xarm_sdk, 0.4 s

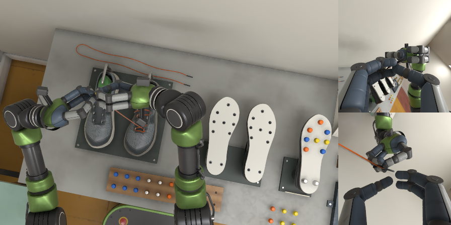R 625 158 519, -13 99 -3, -59 -5 80, 4, tips 0 -12 130, 12 10 130, -12 9 130. L 619 165 488, 54 -83 9, -61 -32 72, 0, tips 0 4 129, 12 -5 131, -12 -4 131. Base. Camera 489 -66 1452, 13 4 -99, 19 -98 -1
right.set_servo_cartesian([624.7, 157.8, 518.8, 92.1, 36.5, -171.4])
right.set_gripper_position(28)
right.move_thumb(0.0, -11.9, 129.8)
right.move_index(11.5, 9.9, 130.4)
right.move_middle(-11.5, 9.0, 130.4)
left.set_servo_cartesian([619.0, 165.0, 487.6, 83.0, -43.3, 37.9])
left.set_gripper_position(0)
left.move_thumb(0.0, 3.9, 128.9)
left.move_index(11.5, -4.6, 131.4)
left.move_middle(-11.5, -3.6, 130.7)
base.move(0.0, 0.0, 0.0)

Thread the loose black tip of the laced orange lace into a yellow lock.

right.set_servo_cartesian([632.1, 84.8, 474.0, 100.4, 39.0, -176.7])
right.set_gripper_position(22)
right.move_thumb(0.0, -11.4, 129.8)
right.move_index(11.5, 10.2, 130.1)
right.move_middle(-11.5, 9.1, 130.3)
left.set_servo_cartesian([657.5, 166.4, 417.7, 111.0, -51.8, 23.1])
left.move_thumb(0.0, 1.2, 127.5)
left.move_index(11.5, -1.2, 129.7)
left.move_middle(-11.5, -1.2, 129.4)
base.move(-0.1, 0.0, 0.0)
